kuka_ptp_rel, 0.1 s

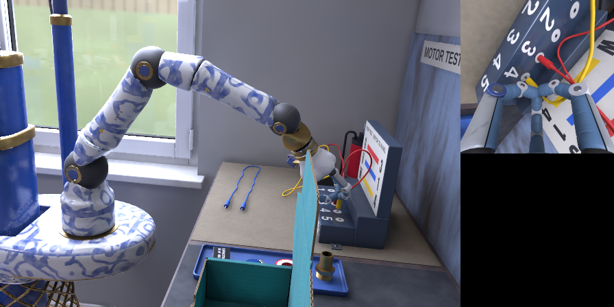R joints 12 29 7 84 21 32 -33, 715 -23 88, 62 17 -77, 76 13 64, 1, tips 0 -6 131, 8 4 134, -10 4 133. Torso joints 335. Base. Camera 530 -1001 496, -9 95 -31, 99 11 6

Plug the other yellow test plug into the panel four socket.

GRIP(0.0)
SET_thumb({thumb_x 0.0, thumb_y 0.5, thumb_z -0.9})
SET_middle({middle_x 1.0, middle_y -0.4, middle_z -0.9})
